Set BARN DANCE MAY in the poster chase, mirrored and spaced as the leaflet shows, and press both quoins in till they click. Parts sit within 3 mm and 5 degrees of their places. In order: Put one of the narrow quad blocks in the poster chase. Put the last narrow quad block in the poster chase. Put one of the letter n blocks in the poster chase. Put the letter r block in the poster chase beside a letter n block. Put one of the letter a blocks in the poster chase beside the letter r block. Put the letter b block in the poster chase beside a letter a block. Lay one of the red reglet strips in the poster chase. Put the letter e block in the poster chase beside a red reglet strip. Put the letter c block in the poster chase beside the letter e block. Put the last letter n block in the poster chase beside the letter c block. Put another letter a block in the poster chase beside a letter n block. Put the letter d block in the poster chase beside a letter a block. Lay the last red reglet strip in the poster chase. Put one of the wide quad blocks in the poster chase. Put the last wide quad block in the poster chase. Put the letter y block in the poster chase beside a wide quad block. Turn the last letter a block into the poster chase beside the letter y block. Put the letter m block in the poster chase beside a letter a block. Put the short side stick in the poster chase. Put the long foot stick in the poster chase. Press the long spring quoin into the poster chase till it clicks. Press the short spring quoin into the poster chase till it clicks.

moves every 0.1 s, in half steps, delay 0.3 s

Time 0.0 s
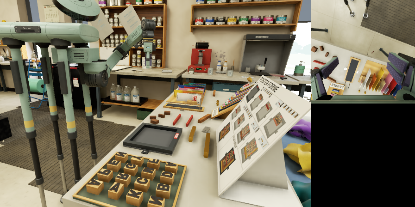C517 R489532555500600500498500600120e436511617

hold
B502497496
B509491484
B517481469
B525472454
B530465444
B533461438
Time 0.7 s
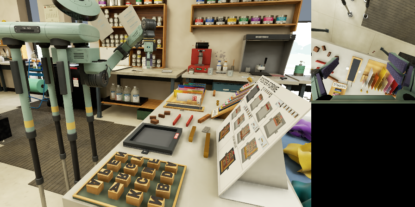C517 R491532550500600500501500600120e439511614

B532461438
B531463440
B526469448
B520477462
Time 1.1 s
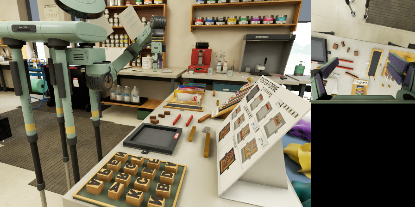C517 R504532513500600500517500599120e461511588

B512486477
hold
hold
hold
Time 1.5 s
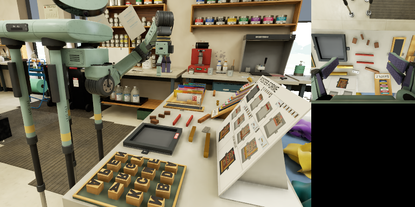C517 R509532480500600501530500595120e478511558

hold
hold
hold
hold
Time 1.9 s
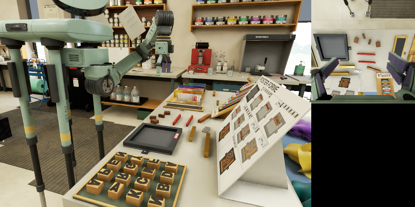C517 R509532480500600500531500595120e479511555

R500502487
R500506470
R499510442500502500500
R498514419
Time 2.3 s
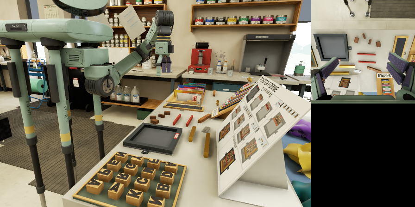C517 R509532479500600500531500595120e479511555

R498518399500502500500e543464435
R497520383
R496522375498502499500e561476408
R496522378498502499500e571500401
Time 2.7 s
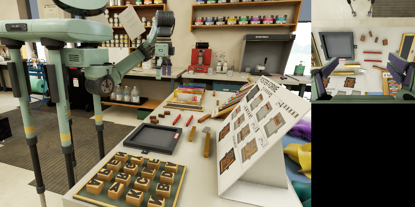C517 R509534466500600500532500595120e485508548

R497522376498504499500e567504393
R497522376e566518387
R496522375497502500500e556516385
R496522375497502500500
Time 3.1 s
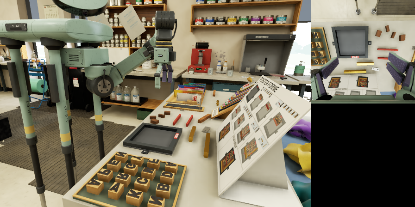C517 R508539441500600501533499594120e497503530

R497522373
R497522376498502499500e523516382
R499520387e522534389
R500518406498502499500e512528410
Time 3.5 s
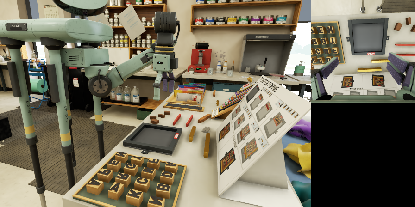C517 R507543415499600501535499594120e508504505

R498512432497502498500
R498508456
R500504480
R502502494
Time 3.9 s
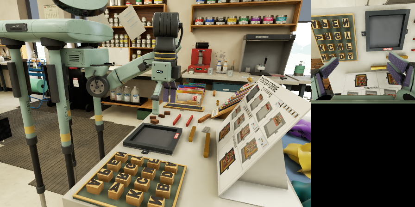C517 R507547394499600501536499593120e512508482

hold
hold
hold
R499504514500498500460
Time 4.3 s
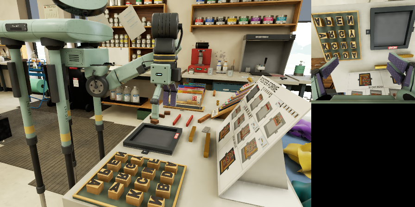C517 R507548390500600500537500593120e512509477

R497508535500496500460
R494516568500492500460
R491522596500490500500
R490528617500486503500
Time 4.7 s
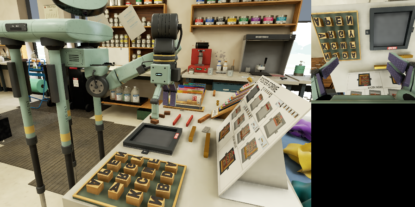C517 R507549391500600500536500593120e512509478

R487532628502484504500
R487534635503484502460
R487532635502484501460
R487532635502484501460
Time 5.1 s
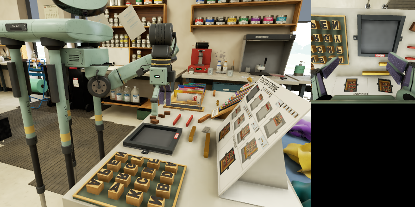C517 R505553412501600499528501596116e513511497

R487534638502484501460
R487534638503482502460e433538630
R487534635503482502460e408522634
R487534632502484501460e388514624
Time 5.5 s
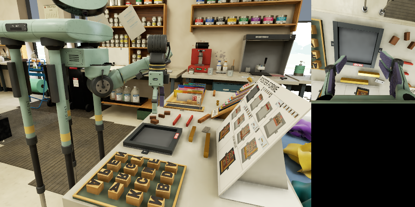C517 R502560439501600499517501599082e507517525

R488536630502484501465e381526613
R489538616502486501500e379518592
R491542593502490501500e396516567
R494540558502494501500e434516538
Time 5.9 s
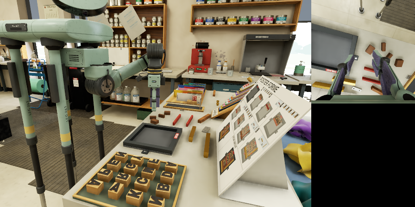C517 R500568467501600499504501600046e489523552

R499536529502496501500
R501520508
hold
hold
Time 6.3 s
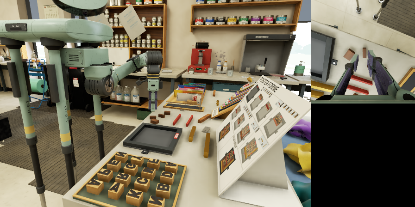C517 R498576484500600499498501600025e468528568

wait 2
R502510501500496500500
R502522501500494500500
R502530501
R502528501
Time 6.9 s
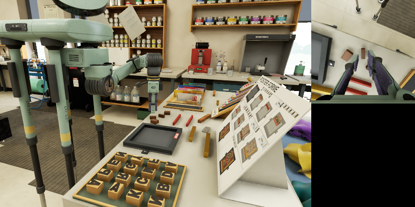C517 R498577484500600500497500600025e467529569

R500528500
R500526500
R500516500
hold
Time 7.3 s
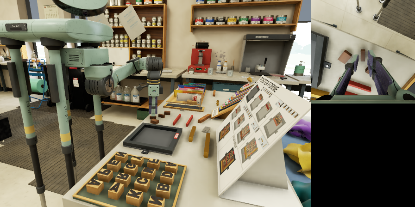C517 R498583485500600500494500600025e467532569

hold
R498500499500500500484
hold
R500500500
